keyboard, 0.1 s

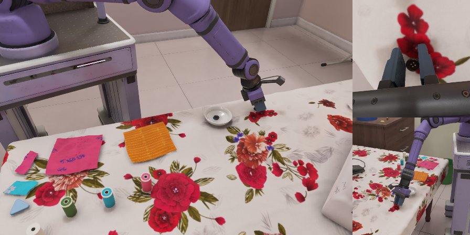R 337 609 808, 46 89 -1, -3 0 -100, 22. Camera 639, 0 64 77, 100 0 0

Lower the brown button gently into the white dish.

> a9 r14 s3 x3
